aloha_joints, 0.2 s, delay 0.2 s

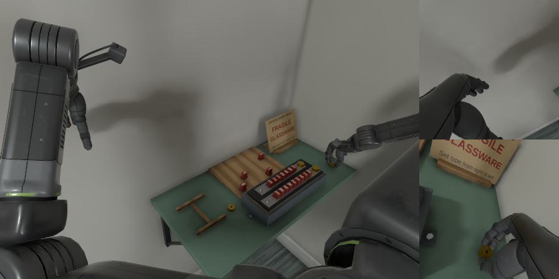R joints 24 86 -64 96 30 -30 80, 366 -559 28, 0 0 -100, 88 -48 0, 18, tips 15 29 124, 24 61 125, 6 63 125, -10 40 61, -21 40 55. L joints 75 39 -34 91 51 -104 27, 556 286 414, 0 0 -100, -100 0 0, 96, tips 15 12 123, 21 -106 124, 4 -106 125, -13 -107 122, -28 -104 102. Torso joints 350. Base. Camera 18 349 704, 66 -51 -56, -61 -79 0
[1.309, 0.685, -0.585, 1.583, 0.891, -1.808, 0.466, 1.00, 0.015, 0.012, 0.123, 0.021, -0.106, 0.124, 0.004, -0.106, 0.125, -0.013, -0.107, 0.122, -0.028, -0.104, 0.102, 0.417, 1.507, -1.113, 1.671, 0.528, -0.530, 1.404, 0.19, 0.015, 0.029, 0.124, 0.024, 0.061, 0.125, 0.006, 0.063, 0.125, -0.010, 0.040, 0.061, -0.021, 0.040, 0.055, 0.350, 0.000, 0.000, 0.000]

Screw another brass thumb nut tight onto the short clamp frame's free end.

[1.308, 0.686, -0.585, 1.583, 0.891, -1.808, 0.465, 1.00, 0.015, 0.012, 0.123, 0.021, -0.106, 0.124, 0.004, -0.106, 0.125, -0.013, -0.107, 0.122, -0.028, -0.104, 0.102, 0.496, 1.633, -1.013, 1.949, 0.705, -0.702, 1.248, 0.03, 0.016, 0.041, 0.121, 0.023, 0.056, 0.123, 0.006, 0.057, 0.123, -0.010, 0.041, 0.057, -0.021, 0.041, 0.052, 0.350, 0.000, 0.000, 0.000]
